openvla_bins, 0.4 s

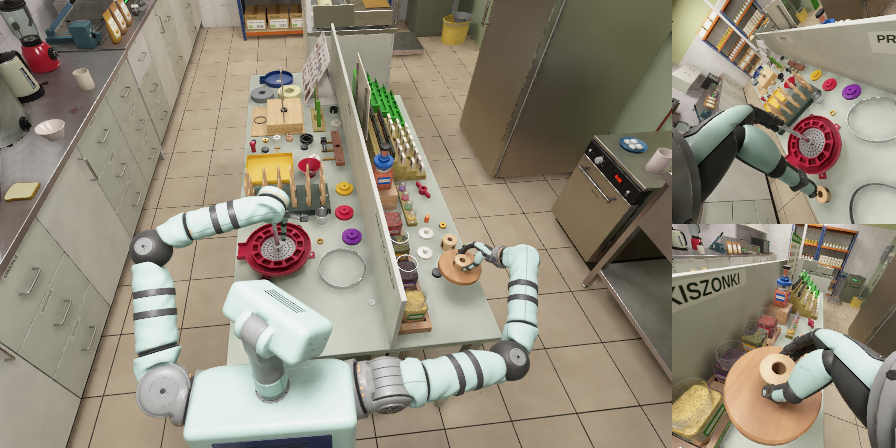R 399 117 1218, -57 56 60, -3 -74 67, 42, tips 13 12 104, 18 67 105, 3 67 105. L -150 2 1115, 0 67 74, 7 74 -67, 81, tips 13 10 103, 18 -89 104, 3 -90 105. Base. Camera 1221, 0 -67 -74

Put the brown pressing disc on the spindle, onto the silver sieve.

85 77 97 129 125 127 86 128 128 128 128 128 128 128 128 128 128 128 128 128 128 128 255 128 128 128 128 128 128 128 128 128 128 128 128
